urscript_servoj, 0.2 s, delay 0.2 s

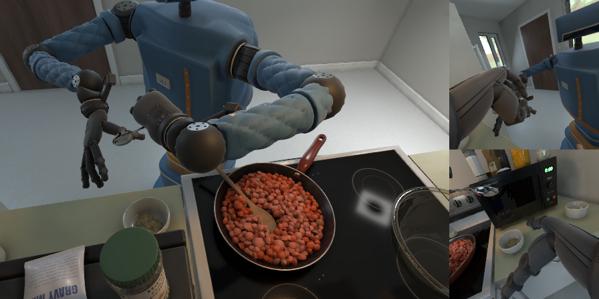R joints 86 23 -78 112 -134 51 -74, 499 121 110, -13 78 -62, 99 16 0, 96, tips 22 -30 114, 31 124 114, 6 132 118, -22 144 97. L joints 130 51 -115 80 -2 89 121, 450 219 262, -46 -41 -79, -2 89 -45, 0, tips 17 -35 107, 24 -52 109, 6 -44 69, -13 -41 62. Torso joints 296. Camera 772 539 644, -61 -31 -73, -52 85 8
servoj([1.4958, 0.3949, -1.3557, 1.9500, -2.3371, 0.8845, -1.2835]) # right
rq_move(0) # right
set_thumb([0.022, -0.030, 0.114]) # right
set_index([0.031, 0.124, 0.114]) # right
set_middle([0.006, 0.132, 0.118]) # right
set_ring([-0.022, 0.144, 0.097]) # right
servoj([2.2650, 0.8972, -2.0054, 1.3931, -0.0407, 1.5571, 2.1128]) # left
rq_move(255) # left
set_thumb([0.017, -0.035, 0.107]) # left
set_index([0.024, -0.052, 0.109]) # left
set_middle([0.006, -0.044, 0.069]) # left
set_ring([-0.013, -0.041, 0.062]) # left
set_torso([0.296])

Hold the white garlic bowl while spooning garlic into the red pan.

servoj([1.5137, 0.2496, -1.3779, 1.7094, -2.3035, 0.8108, -1.3619]) # right
set_thumb([0.022, -0.032, 0.113]) # right
set_index([0.031, 0.127, 0.112]) # right
set_middle([0.006, 0.132, 0.117]) # right
servoj([2.3007, 1.0608, -2.0512, 1.4940, 0.0556, 1.5742, 2.1975]) # left
set_thumb([0.018, -0.037, 0.106]) # left
set_index([0.024, -0.049, 0.107]) # left
set_ring([-0.013, -0.041, 0.061]) # left
